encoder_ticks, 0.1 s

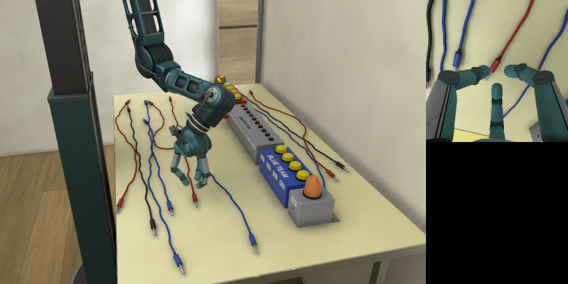R joints 58 8 78 -33 -109 -59, 192 -285 841, 0 0 -100, 100 -6 0, 27, tips 0 -21 152, 19 11 152, -19 11 153. Torso joints 823. Base. Camera 42 -1186 1417, 20 87 -45, 97 -22 -1
2704,2138,2940,1668,811,1379,27,0,-21,152,19,11,152,-19,11,153,823,0,0,2048

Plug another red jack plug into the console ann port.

2702,2139,2933,1668,816,1383,27,0,-21,152,18,11,152,-19,11,153,823,0,0,2048
